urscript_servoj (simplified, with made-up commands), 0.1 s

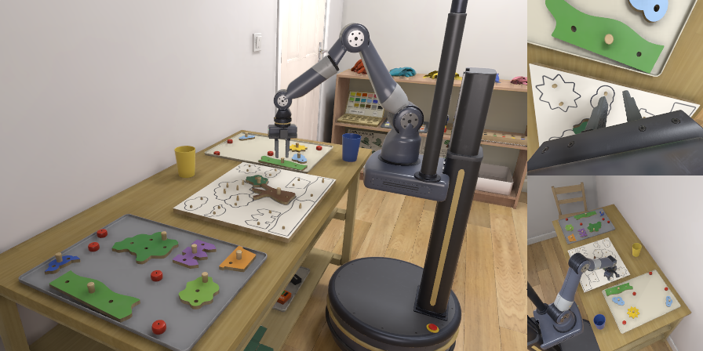R joints -23 42 85 3 53 -101, 492 192 907, -2 4 -100, -85 -52 0, 30. Torso joints 514. Base. Camera -90 1579 1449, 40 -83 -39, -90 -43 1
servoj([-0.3959, 0.7415, 1.4817, 0.0557, 0.9257, -1.7582])
rq_move(187)
set_torso([0.514])
set_base([0.000, 0.000, 0.0000])

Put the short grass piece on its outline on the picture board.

servoj([-0.2979, 0.7467, 1.4862, 0.0257, 0.9090, -1.5155])
set_base([0.000, 0.000, 0.0002])
